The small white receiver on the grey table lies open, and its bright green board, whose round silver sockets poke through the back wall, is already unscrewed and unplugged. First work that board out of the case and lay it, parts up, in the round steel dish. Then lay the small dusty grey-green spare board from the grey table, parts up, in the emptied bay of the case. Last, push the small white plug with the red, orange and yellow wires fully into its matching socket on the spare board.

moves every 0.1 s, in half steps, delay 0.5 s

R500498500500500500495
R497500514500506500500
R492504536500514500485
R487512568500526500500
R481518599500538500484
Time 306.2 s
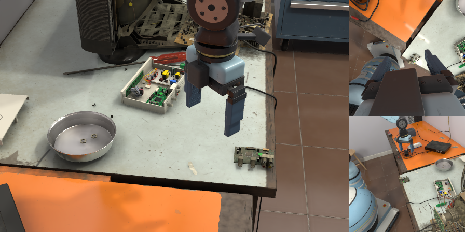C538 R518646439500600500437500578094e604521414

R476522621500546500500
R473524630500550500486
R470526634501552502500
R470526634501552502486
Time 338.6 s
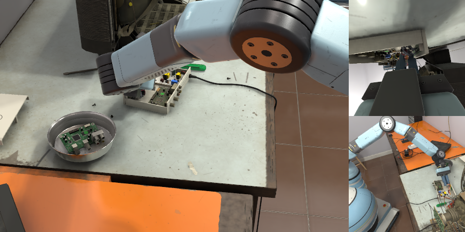C538 R481688530518559578403500523012e538589423

hold
hold
R498488489498502501500
R497478481495506503500
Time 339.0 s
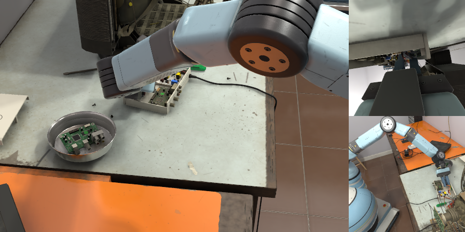C538 R482689531518559579403500523018e538590423

R498478482480522510500
R502486492466538517500
R503486498454552525500
R503488493449558528500
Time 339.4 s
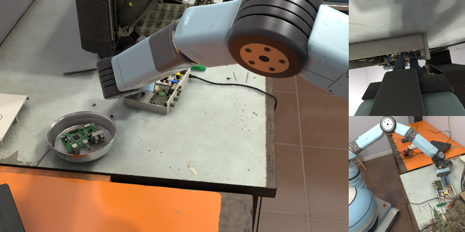C538 R482689530519559579403500523018e538591423

R505490497454564532500
R506492498464570533504
R510498501477576531500
R513502506486580530507
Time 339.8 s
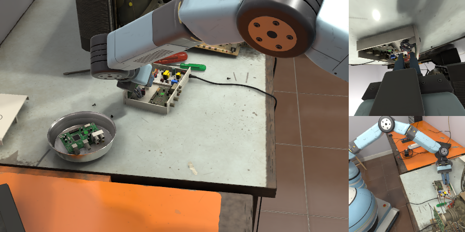C538 R481686527526573563409496542018e541586430

R513504506490582528500
R514504507491580527500
R512504507493576526500
R510500508494568523503
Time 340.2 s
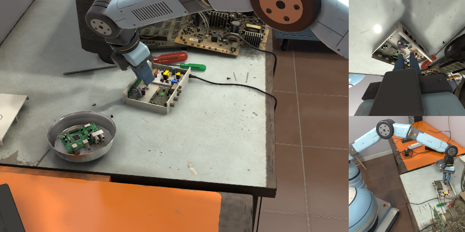C538 R482684526528593525441496581018e548586450

R507498507495550518500
R505500504496532512500
R503500501497518507500
R502498503499508503500
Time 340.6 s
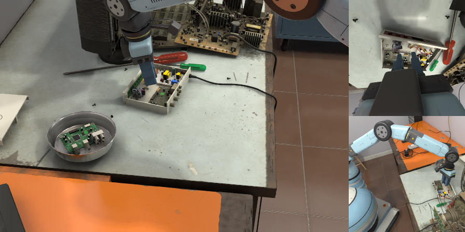C538 R485686527516598505497495600025e553585457

hold
hold
R502498499500500500500
hold
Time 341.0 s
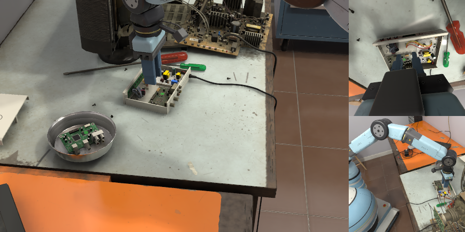C538 R486686528505600498531500595028e556581460

R500496500
hold
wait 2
R500508500499504498494
R499518498498508494488
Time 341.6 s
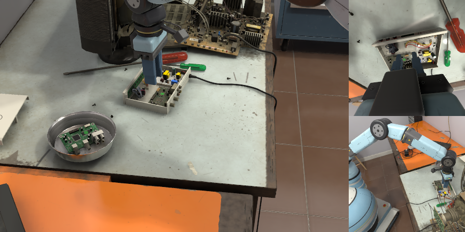C538 R486686528505600498533500594028e557581460

R497524499497510492500
R497522499497510492500
R495518503
R492516503499502498500
R495510503
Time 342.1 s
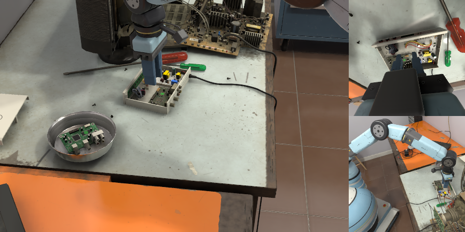C538 R486687528506600498535500594028e556582460

R497504502
hold
hold
hold
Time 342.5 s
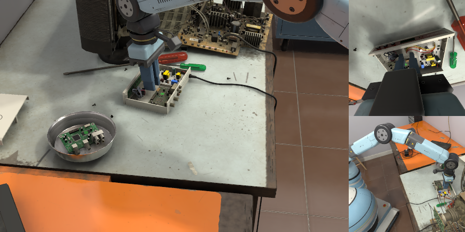C538 R485692528510599496540500592016e554589461

hold
hold
R500498500500500500484
hold
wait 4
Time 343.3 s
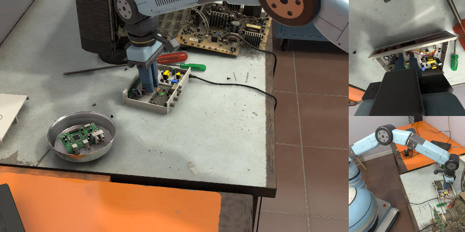C538 R484693529510599495540500592016e553591462

hold
hold
R503488501500504500500
R503480501500512500500
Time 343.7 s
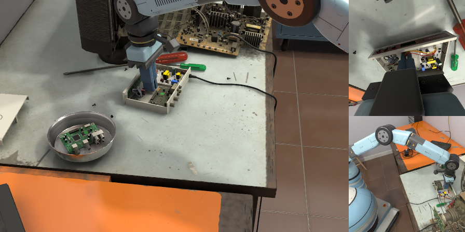C538 R484693529510599495540500592004e553591462

R506480498500532500500
R507488496500554500500
R508492495501572502500
R509492496501582502500
R511492495498586501500
R508494495497588499500
R506496494493586497500
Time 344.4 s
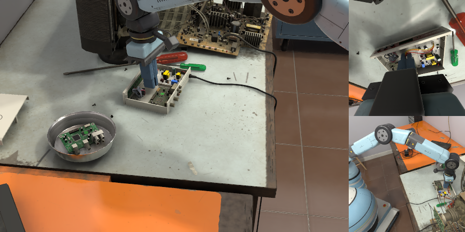C538 R485691529510599494550500586004e553589461

R500498493493584497500
R501500494493574497500
R501498494494560499500
R503498493497538499500
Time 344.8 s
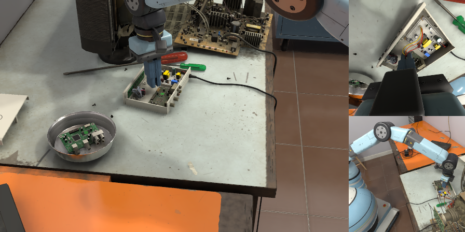C538 R486689527504599490590500545004e553586459

R503500491497518499500
R503502491
R504500495500502500500
R501498497
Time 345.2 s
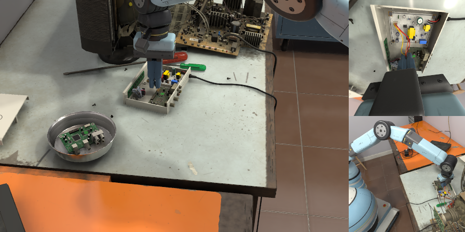C538 R487690526499599485599499485004e553586457

hold
hold
hold
hold
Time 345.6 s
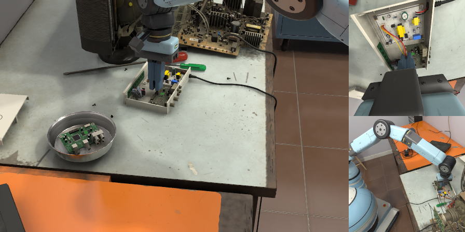C538 R488690524496599483595498467004e552584456

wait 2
R502500499
R502502499
R502504499
R502504499
R500504500
R500506500
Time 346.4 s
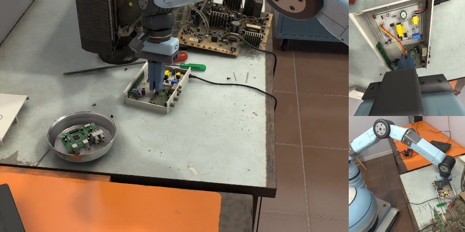C538 R488690524496599484594498467004e552584456

hold
hold
hold
R500500500
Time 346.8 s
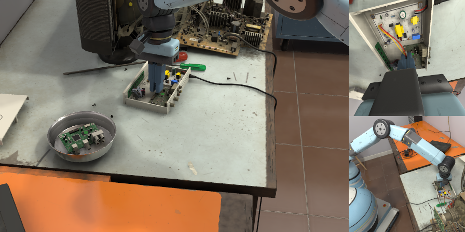C538 R488691524496599484594498467004e552584455

R500498500500500500510
R500496500500500500505
hold
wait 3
R501496497
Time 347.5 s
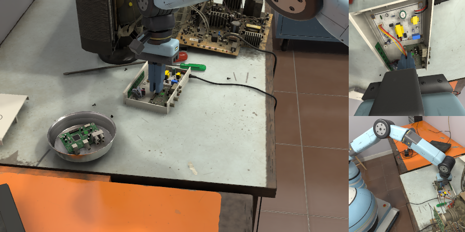C538 R488691524497599484594498467004e552584455

R499494496
R498492494
R497490492500500500508
R497488492
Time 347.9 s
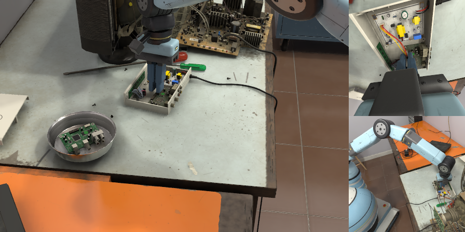C538 R488691524497599484594498467008e552584455

R498486494500500500514
R501472497
R501454497498500501515
R504434495
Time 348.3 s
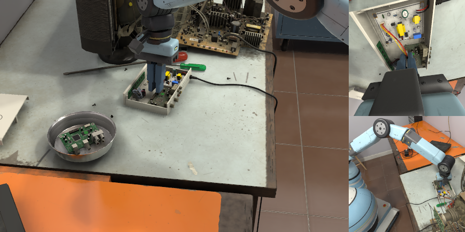C538 R487690523497599484594498467008e552583455

R506422494500500500513
R504432495e509470480
R503454498
R502474499
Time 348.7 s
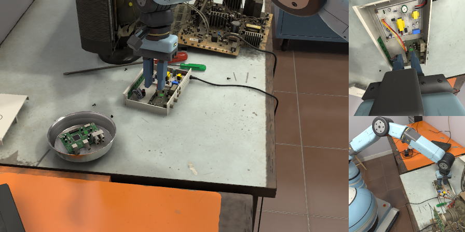C538 R487686521496599484594498467026e553581453

R502484499
hold
hold
hold
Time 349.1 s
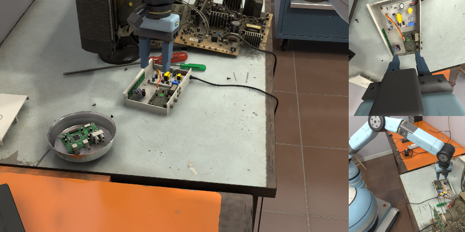C538 R488672521496599484594498467044e555574450

hold
hold
hold
hold
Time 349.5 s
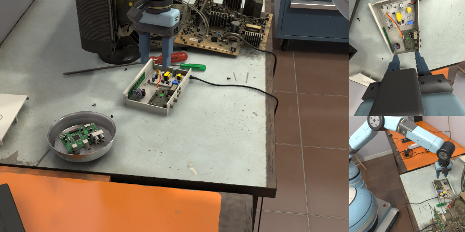C538 R488669520496599484594498467044e556572449

hold
hold
hold
hold
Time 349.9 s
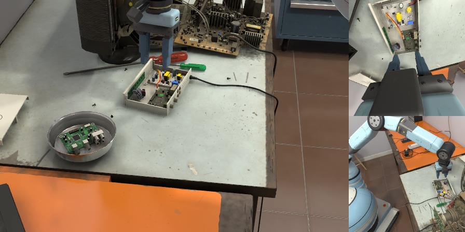C538 R488669520496599484594498467044e556572449

hold
hold
hold
hold
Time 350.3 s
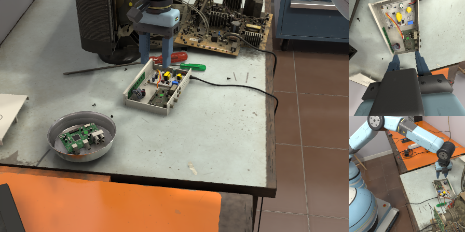C538 R488669520496599484594498467044e556572449

done
